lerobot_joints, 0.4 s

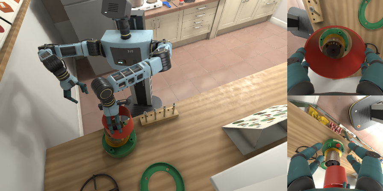R joints 111 63 -87 112 -70 93 77, 436 -210 1024, 10 21 -97, -91 42 0, 61, tips 18 -38 131, 19 39 131, -19 38 131, -19 -38 131. L joints 115 7 -104 54 -63 97 61, 554 44 1028, -1 1 -100, 96 27 -1, 112, tips 19 74 125, 19 -75 125, -19 -75 126, -19 74 126. Torso joints 605. Base. Camera 886 290 1650, -60 -17 -78, -16 98 -9
{"right_j1.pos": 110.6, "right_j2.pos": 62.8, "right_j3.pos": -86.8, "right_j4.pos": 112.1, "right_j5.pos": -70.0, "right_j6.pos": 92.9, "right_j7.pos": 77.2, "right_grip.pos": 54, "right_thumb_x.pos": 18.3, "right_thumb_y.pos": -38.5, "right_thumb_z.pos": 130.7, "right_index_x.pos": 18.6, "right_index_y.pos": 38.5, "right_index_z.pos": 131.0, "right_middle_x.pos": -18.6, "right_middle_y.pos": 38.0, "right_middle_z.pos": 131.1, "right_ring_x.pos": -18.6, "right_ring_y.pos": -38.1, "right_ring_z.pos": 130.9, "left_j1.pos": 115.2, "left_j2.pos": 6.6, "left_j3.pos": -104.3, "left_j4.pos": 53.7, "left_j5.pos": -63.4, "left_j6.pos": 96.6, "left_j7.pos": 60.9, "left_grip.pos": 100, "left_thumb_x.pos": 19.1, "left_thumb_y.pos": 73.9, "left_thumb_z.pos": 125.5, "left_index_x.pos": 18.6, "left_index_y.pos": -75.0, "left_index_z.pos": 125.3, "left_middle_x.pos": -18.6, "left_middle_y.pos": -75.0, "left_middle_z.pos": 125.5, "left_ring_x.pos": -18.6, "left_ring_y.pos": 73.7, "left_ring_z.pos": 126.0, "t1.pos": 605.3, "forward.pos": 0.0, "left.pos": 0.0, "turn_left.pos": 0.0}

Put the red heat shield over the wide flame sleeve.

{"right_j1.pos": 110.6, "right_j2.pos": 62.8, "right_j3.pos": -86.8, "right_j4.pos": 112.1, "right_j5.pos": -69.9, "right_j6.pos": 92.9, "right_j7.pos": 77.2, "right_grip.pos": 55, "right_thumb_x.pos": 18.8, "right_thumb_y.pos": -38.5, "right_thumb_z.pos": 130.8, "right_index_x.pos": 18.6, "right_index_y.pos": 38.4, "right_index_z.pos": 130.9, "right_middle_x.pos": -18.6, "right_middle_y.pos": 39.0, "right_middle_z.pos": 131.1, "right_ring_x.pos": -18.6, "right_ring_y.pos": -38.6, "right_ring_z.pos": 130.8, "left_j1.pos": 112.8, "left_j2.pos": -3.0, "left_j3.pos": -103.9, "left_j4.pos": 43.2, "left_j5.pos": -63.8, "left_j6.pos": 96.7, "left_j7.pos": 59.5, "left_grip.pos": 100, "left_thumb_x.pos": 17.8, "left_thumb_y.pos": 50.3, "left_thumb_z.pos": 133.4, "left_index_x.pos": 19.6, "left_index_y.pos": -34.1, "left_index_z.pos": 134.2, "left_middle_x.pos": -17.6, "left_middle_y.pos": -33.1, "left_middle_z.pos": 134.4, "left_ring_x.pos": -17.6, "left_ring_y.pos": 37.0, "left_ring_z.pos": 133.9, "t1.pos": 605.4, "forward.pos": 0.0, "left.pos": -0.1, "turn_left.pos": 0.0}
